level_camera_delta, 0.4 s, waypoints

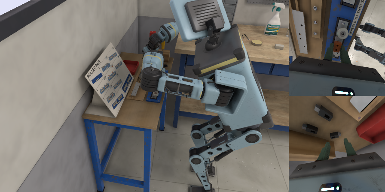R 25 900 1655, -28 87 40, -83 -1 -55, 44. L 77 890 1270, 0 100 0, 98 0 -21, 22. Base. Camera 951, 1 61 79, 100 -1 0

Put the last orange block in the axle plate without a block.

R499503501500500500500 L500500500500500500496 B500500500
